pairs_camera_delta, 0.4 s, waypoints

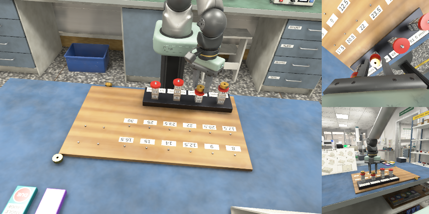R 138 -70 832, -5 76 65, -77 -44 46, 36. Base. Camera 579, 5 -76 -65

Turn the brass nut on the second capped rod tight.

position x=+0 y=+0 z=+0 rotation rx=-0.2 ry=+3.3 rz=+2.8 grip=-36 | base forward=+0 left=+0 turn_left=+0.0
